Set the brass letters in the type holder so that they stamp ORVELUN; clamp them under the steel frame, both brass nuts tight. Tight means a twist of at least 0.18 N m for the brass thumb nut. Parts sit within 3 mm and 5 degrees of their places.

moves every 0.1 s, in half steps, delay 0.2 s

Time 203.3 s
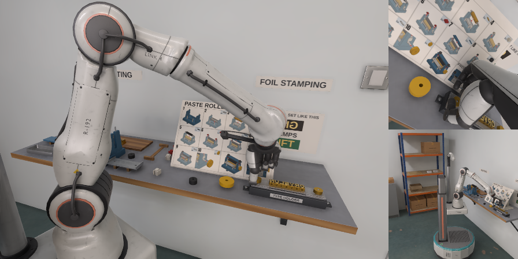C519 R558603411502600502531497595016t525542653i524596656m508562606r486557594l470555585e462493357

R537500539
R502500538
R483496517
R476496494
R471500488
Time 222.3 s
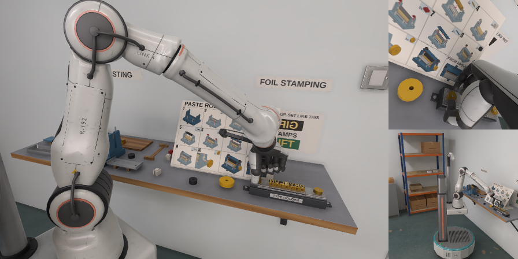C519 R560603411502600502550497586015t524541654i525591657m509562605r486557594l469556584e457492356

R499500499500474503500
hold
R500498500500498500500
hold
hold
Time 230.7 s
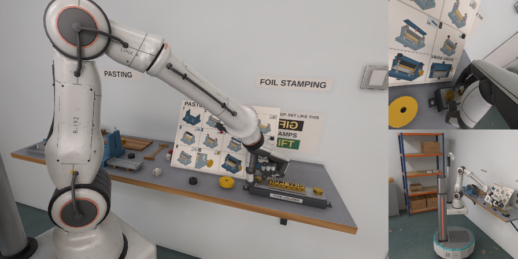C519 R561604409503600501585497552014t521540655i525589656m509563594r486559582l469558575e449490356

Ri500501500r500500503l500500504
Rm500500502
Rr500500503l501500502
R499498501500496500500r500500503
R497500503500484500500m499500501r499500503l501499501
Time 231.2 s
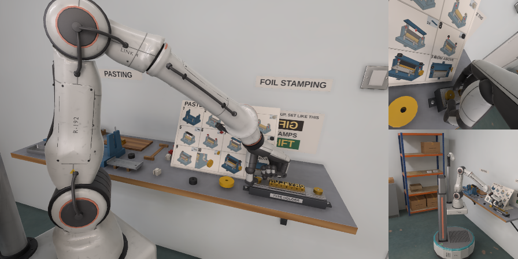C519 R561604409503600501585497552014t524541655i524592656m509561604r486558590l469557582e449490356

R496500504499472501500l500499501
R497498503500466500500r500500502
R499498501500468500500r500500501
R500498503500468500500
R498498504501468501500
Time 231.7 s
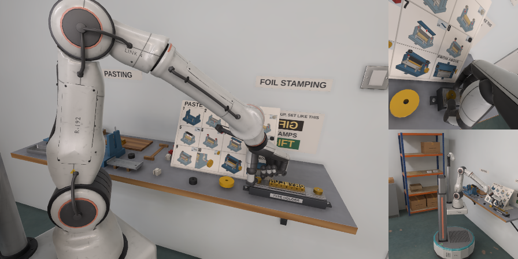C519 R560604410502600501574498567014t524541655i525592656m508561605r486557593l469556584e451490356

R499498501501466501500
R497500500501466501500
R499498501501468501500
R499500501500468503500
R499500501499468501500
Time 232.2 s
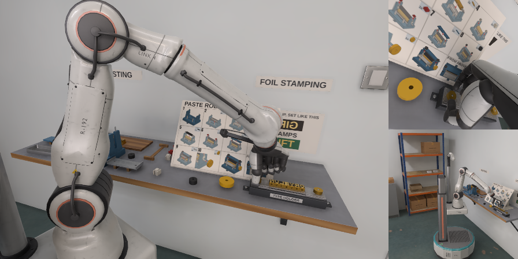C519 R560604411502600502547497588014t524541655i525592656m508561605r486557594l469556584e460492357

R499500501500474500500
R499498501501486501500
hold
R499500499
hold
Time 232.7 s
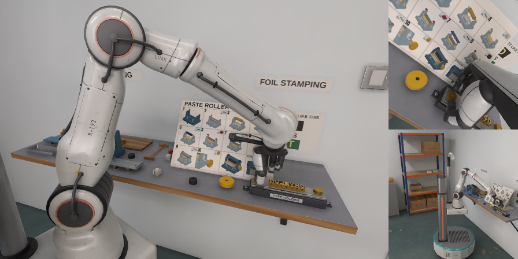C519 R560603412501600502527498596014t524541655i525592656m508561605r486557594l469556584e465494357

R499500499500494500500
R497498500500482500500t500503499i500497499m500501499r500500499l501500499
R499500501500472500500t501500500i500499500m500501500r501500500l501500500
R501498501500468500500t500503499i500497499m500500499r500500499l501500499
R500500500499468501500t500503499m500500496r500500496l500501497
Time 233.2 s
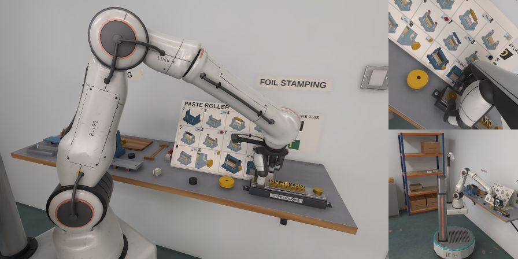C519 R560604412501600502521498598013t524542654i525592656m508561605r486557594l469556584e467494358

R500502500499470501500t500503499m500500495l500500496
R500504500500478500500t500503499i500498499m500500496r500500496l500500496
R500502500500488500500t499500501i499501501m500500503r500500503l500500503
Rt499499502m500500503r500500503l501499504
Ri500502501m500500503r500500503
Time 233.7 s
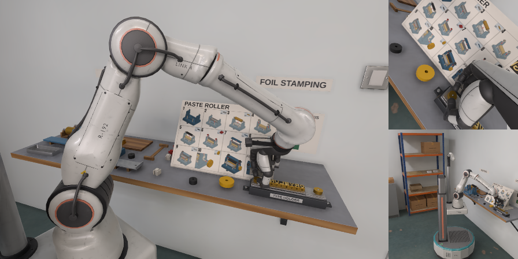C519 R560604412501600502493498600010t525544653i525589655m509562600r486557589l470556580e474497359

Rm500500503r500500502l500500502
Rt500501500i501495500
Ri500495500
Rt500501499i500495500
Rt500502499i500499499
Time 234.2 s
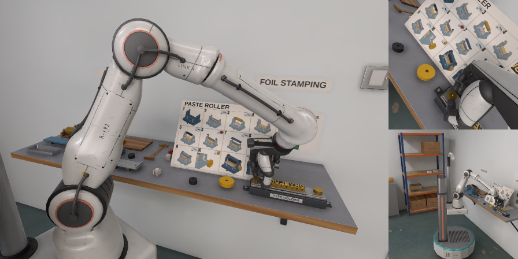C519 R560604412500600502492498600012t524542655i525590657m509561605r486557594l470555585e475498359

Rt501509497i501493497m500501498r500500497l501500497
Rt501515494i502488494m500500495r500500496l501501496
Rt502517493i503485493r500500496
Rm500500495r500500496l501501496
Rt502517494i503485493m500500496r500500496
Rm500500496r500500496l501501497
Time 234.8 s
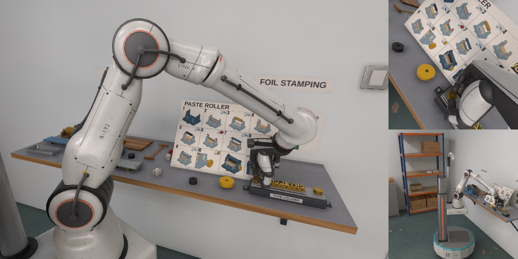C519 R560604412500600502492498600008t524544654i526586656m509561600r486557590l470557581e475498359

Rm500500496r500501496l500501497
R497500500500504500500m500500496r499501496l500501497
R497500500500516500500m500500496r499501496l500501497
R497500500500528500500m500501496r499501497l500501497
R497500500500532500500
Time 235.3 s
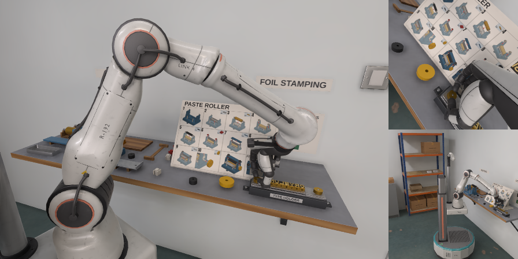C519 R560604412500600502493498600008t524544655i526586656m509562594r486558584l470558576e475498359

R497500500500532500500m500502498r500502498l500501498
R497500500501530499500
R497500500500530497500
R497500500499532499500t505517493r499502499
R497500500499532499500
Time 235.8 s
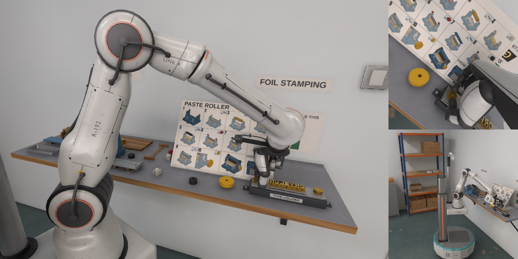C519 R560604411500600502521498598008t522545655i526585656m509564589r486560580l469560572e468495358

R500500500500532497500
R499500499500532497500
R497500500500532500500
R499502501500532500500
R499502501499532499500t509516493
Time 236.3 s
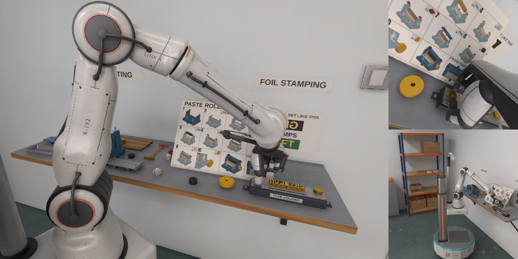C519 R560604411501600502548498588008t520545654i526585656m509564589r485561579l469560572e459492357

R497502500499530499500
R497502500501522499500
R496502501500516500500
R494502502500512500500
R494502502500512500500t510517492i501488494
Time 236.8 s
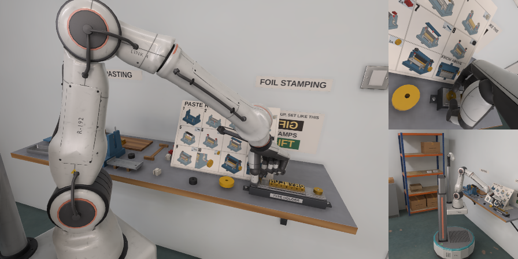C519 R560604410501600502570498572008t519545655i526584655m509564589r485561579l469560572e453491356

R493502504500512500500
R494502505499514499500
R494502505500522500500
R493502507500526500500
R493502507500520500500
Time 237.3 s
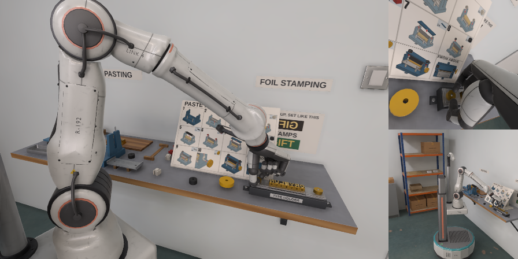C519 R561604410502600501576498565007t519545655i526583655m509564589r485561579l469560572e451490356

R493502507500514500500t513517492i502490496
R493502507500512500500
R499500501500498500500
Rt508516493i502488494
hold
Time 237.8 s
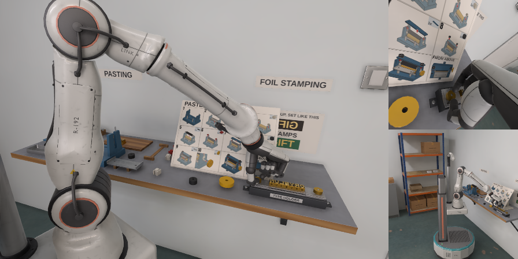C519 R560604410502600501585497552007t518545655i526583655m509564589r485561579l469560572e449490356

hold
hold
R499498501500500500500
hold
hold
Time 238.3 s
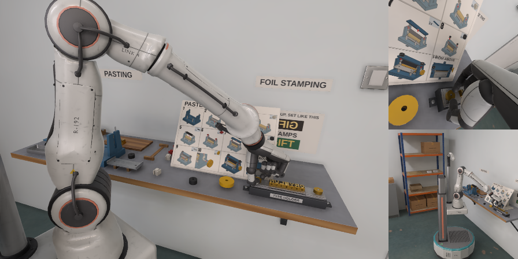C519 R561604410502600501584498554007t519545655i526583655m509564589r485561579l469560572e449490356

hold
R500498500500500500500
hold
hold
hold
R500498500500500500500
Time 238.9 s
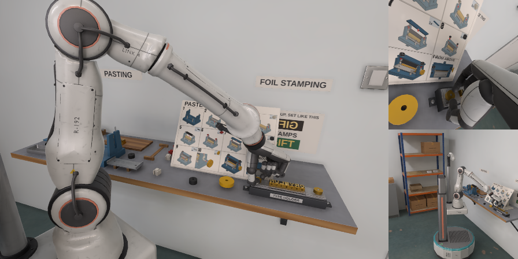C519 R561604409502600501583498555007t520545655i526583655m509564589r485561579l469560572e449490356

hold
Rt505516492r501500500l500499500
Rr502500500l499499500
Rr501500500
Rt502509496i501494497
Rt500501500i500499500l500501500
Rt500499500i500501500r499500500
R499500499t500498500i500502500
Rt500497500i499503500l501500500
Rt500497500i499503500
Rt502497500i499506501m500499506r500500504l502497503
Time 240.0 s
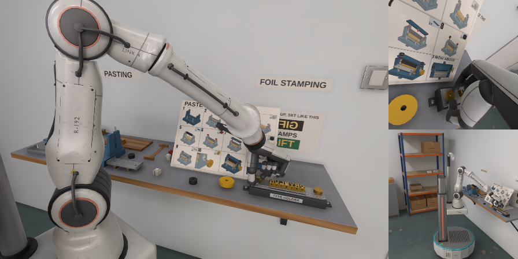C519 R561604409502600501583498555009t520543655i526584655m509564589r486561579l467560572e449490356

Rt503499499m500499508r500498505l501498504
Rt503500499i499504501m500500508r500497510l501499506
Rt502501500m500500508l501499504
Rt502501500i500501501m500499507r500500505l502497505
Rm500500503r500500503l501498504
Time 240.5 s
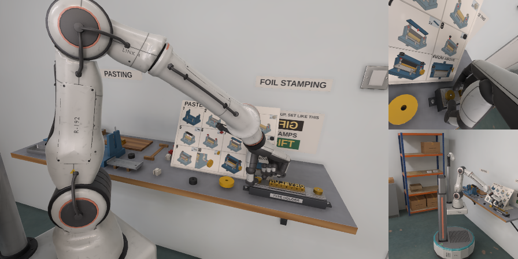C519 R561604409502600501583498555015t523541655i525591656m509563598r486558588l469557578e449490356

Rm500500503r500500503l500500505
Rl500500502
R499498501500494500500r500499502l500500502
R496500504500482500500m500500501
R496500504500474500500
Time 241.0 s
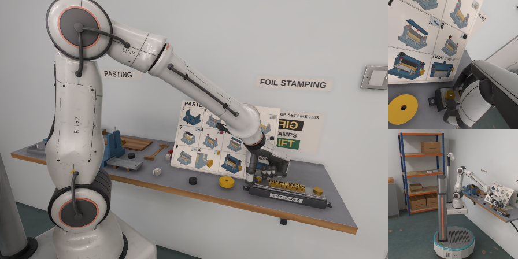C519 R561604409502600501583498556014t524541655i525592657m509562605r486558593l470555584e449490356

R497498503500470500500
R500498503500468500500
R500498503501468501500
R499498501501468501500
R499498501501468501500
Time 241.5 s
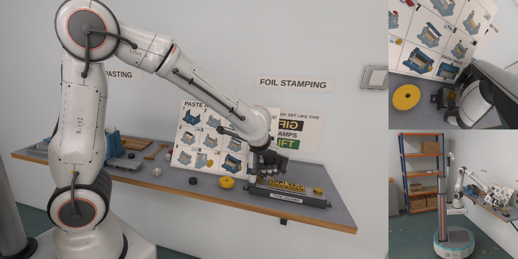C519 R560604411502600501565498576014t524541655i525592657m509562605r486557594l469555584e453491356

R499498501501468501500
R499500501501470501500
R499500501500468500500
R499500501500470500500
R499498501501476501500
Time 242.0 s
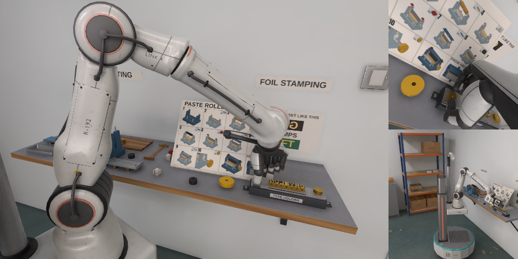C519 R560604411501600502540498592014t524541655i525592657m509562605r486557594l469555584e460492357

hold
hold
R499500499499500501500
hold
R497500500500500500500
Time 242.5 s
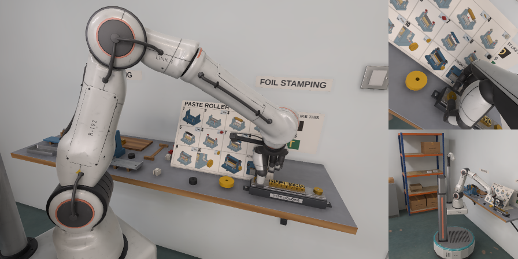C519 R560604412500600502526498596014t524541655i525592657m509562605r486557594l469555584e465494357

R497498500500498500500
R497498500500486500500t500502499i500497499m500500499r500500499l501500499
R500500500500474500500t500501500i500499500m500500501r499500500l501500500
R500500500500468500500t500502499i500498499m500500499r500500499
R500500500500468500500t500501500i499500500m500500501r500500501
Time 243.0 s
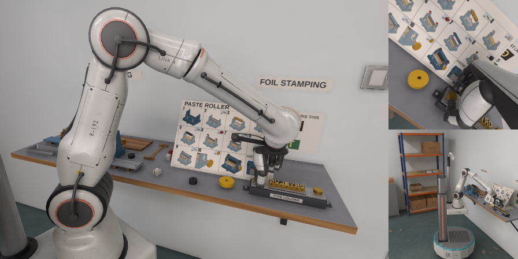C519 R559604412500600502519498598013t524542654i525590656m509562605r486557594l470555584e466494358

R500502500501470501500i499500500
R500504500501474501500i500500501
R500502500500486500500t499501501
hold
Ri500500499
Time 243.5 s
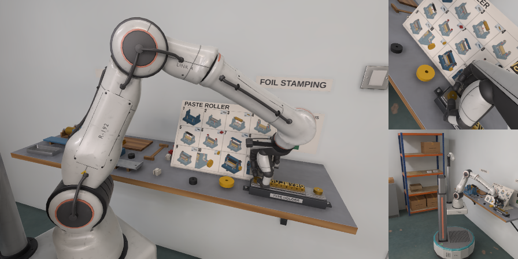C519 R560604412500600502492498600013t525542654i524591657m509562605r486557594l470555584e475497359

hold
Rt500501499i500496499
Ri500495500
hold
Ri500499500
Rt501507498i501495498m500500498r500501498l500501499
Rt502513495i502490495m500499495r500500496l500500497
Rt502517493i503485492r500500496l501500496
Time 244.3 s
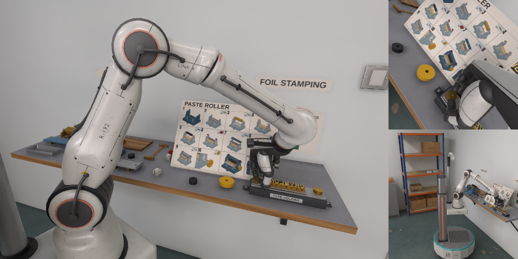C519 R560604412500600502492498600011t524542655i525587656m509562605r486557594l470555584e475498359

Rm500500495r500500496l501501496
Rt502517493m500500495r500500496l501501496
Rt502517494m500500496r500500496l501501497
Rm500500496r500501496l500501497
Rm500500496r500501496l500501497
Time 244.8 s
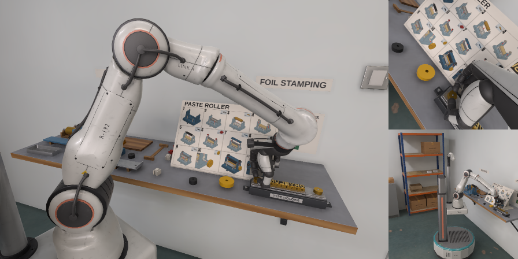C519 R560604412500600502492498600008t524544654i525585655m509561597r486557588l470556578e475498359

R497500500500512500500m500500496r500501496l500501497
R497500500500524500500m500501496r499501496l500501497
R497500500500532500500
R497500500500532500500m500502498r499502498l500501498
R497500500500532500500
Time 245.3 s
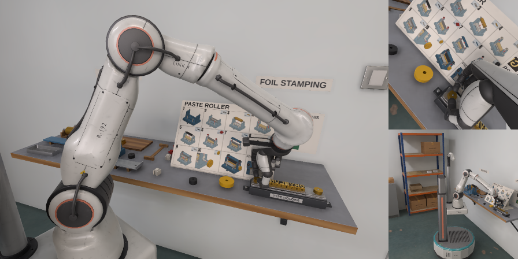C519 R560604412500600502504498600008t523544654i526585655m509562591r486558581l469558574e473497359

R497500500499532499500
R497500500500530497500i502487494m500501499r500502499
R497500500500532497500
R499500501499532499500
R500500500500532500500
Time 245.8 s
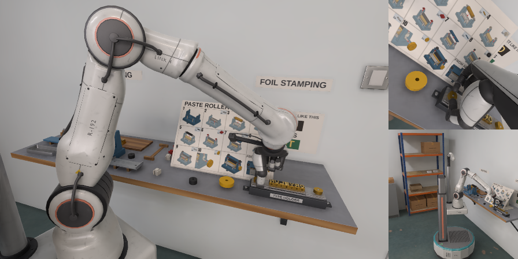C519 R560604411500600502533498594008t521545654i526585655m509564589r486561580l469559572e465494357

R499500499500532500500
R497500500499532499500t507516493i502487494
R497500500499532499500
R497500500500532497500
R496502501500524497500
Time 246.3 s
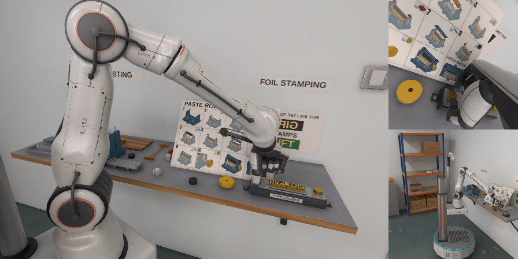C519 R560604411500600502559498581008t519545654i525585655m509564589r486561580l469559572e457491357

R494502502500516500500t509517493i502488495
R494502502499512501500
R494502502500512500500
R494502502500512500500
R494502505500512500500t510517492
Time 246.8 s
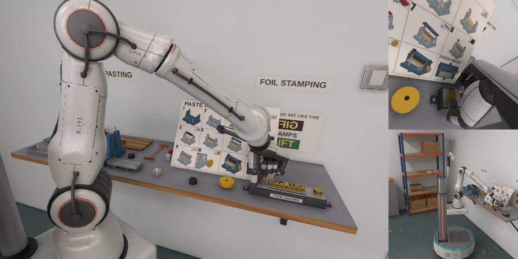C519 R560604410501600501572498570008t519545655i526584655m509564589r486561580l469559572e453491356

R494504505500512500500
R494504505500512500500
R494502505500512500500
R494502505499512501500
R494504505499512501500t511517491
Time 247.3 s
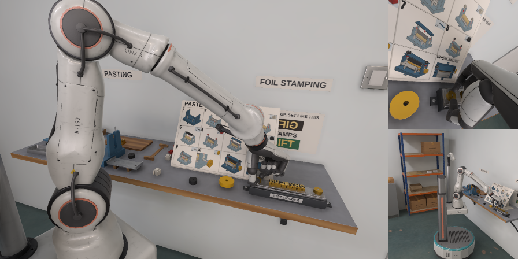C519 R560604410502600502578498562008t519545655i526584655m509564589r486561580l469559572e451490356

R494504505500512500500
R494504505500518500500
R494502505500526500500
R494502505500524500500
R496504504499516499500t512517492i502489495
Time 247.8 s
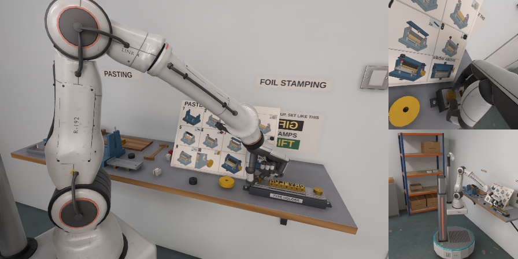C519 R560604410501600501586498552008t519545654i526584655m509564589r486561580l469559572e449490356

R498506504497512500500
R498506504499510501500
R497506503500510500500
R497506503500510500500
R497506503499510501500
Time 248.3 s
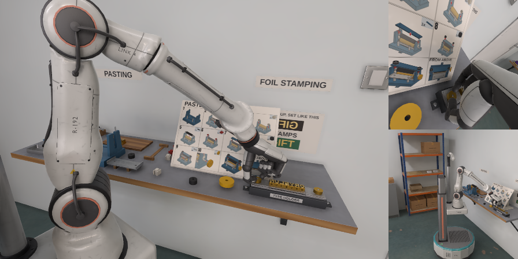C519 R560604410502600501592498540008t523545653i525585656m509564589r486561580l469559572e447490356

R498506504497508500500
hold
R499506501500502500500
hold
hold
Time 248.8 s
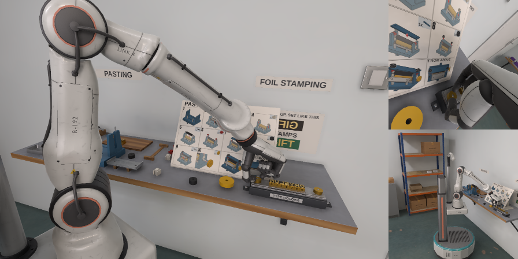C519 R559604410502600501593498535008t523545653i525585656m509564589r486561580l469559572e447490356

R500500500500500500500
Rt508516494i502487494
hold
hold
R500500500500500500500
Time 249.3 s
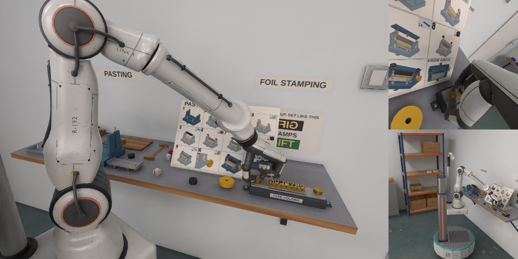C519 R559603410502600501593498536008t524545653i525585656m509564589r486561580l469559572e446490356

hold
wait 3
Rt504509497i501493496
Rt500501500i500499500
Rt500499500i500501500r501500500l499500500
Rt500498500i500502500
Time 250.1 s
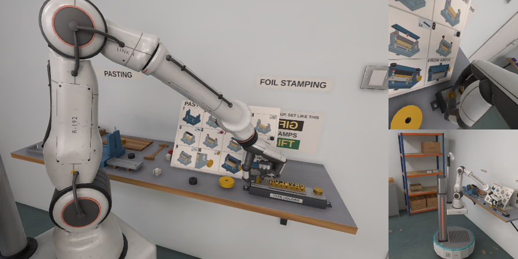C519 R559603410502600502593498537008t524545654i525585656m509564589r486561580l469559572e447490356

Rt501497500i500503500
Rt500497500i499503500r499500500l501500500
Rt500492501i499509500m500498505r499498503l502498503
Rt498488504i498513500m500499508r499498505l501499503
Rt496487511i497515508m500499508r500496507l501498508
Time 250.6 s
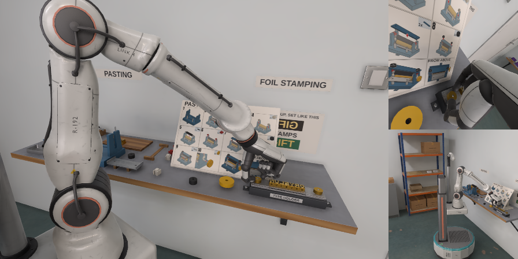C519 R559604411502600501593498536014t524541654i525589657m509564589r486561580l468559572e447490356

Rt498492508i498509507m500500509r500498508l501499504
Rt499497504i499505506m500499508r500499506l502497505
Rt500499500m500499506r500501505l501498504
Rt499499501i499503503r500500503
Rr500500503l500500502
